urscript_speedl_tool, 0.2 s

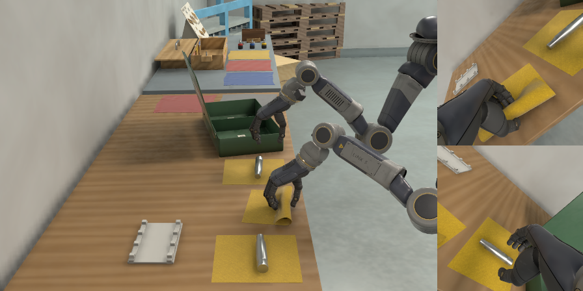R 137 590 1461, 1 100 0, -100 1 6, 50, tips 15 14 124, 21 79 126, 4 79 125, -12 80 122, -28 81 109. L 157 684 1224, 1 100 0, 98 -1 -17, 32, tips 15 -23 125, 21 -70 125, 4 -70 125, -13 -69 122, -28 -73 109. Base. Camera 1542, -1 38 92, 100 4 0

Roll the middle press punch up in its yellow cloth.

speedl(in_tool([0.000, 0.000, 0.000, 0.00, 0.00, 0.00]), a=5) # right
rq_move(122) # right
set_thumb([0.000, 0.000, 0.000]) # right
set_index([0.000, 0.000, 0.000]) # right
set_middle([0.000, 0.000, 0.000]) # right
set_ring([0.000, 0.000, 0.000]) # right
set_little([0.000, 0.000, 0.000]) # right
speedl(in_tool([0.000, 0.000, 0.000, 0.00, 0.00, 0.00]), a=5) # left
rq_move(179) # left
set_thumb([0.000, -0.008, 0.000]) # left
set_index([0.005, -0.002, 0.000]) # left
set_middle([0.005, 0.001, 0.000]) # left
set_ring([0.000, -0.007, 0.000]) # left
set_little([-0.001, -0.006, 0.001]) # left
set_base([0.000, 0.000, 0.00])
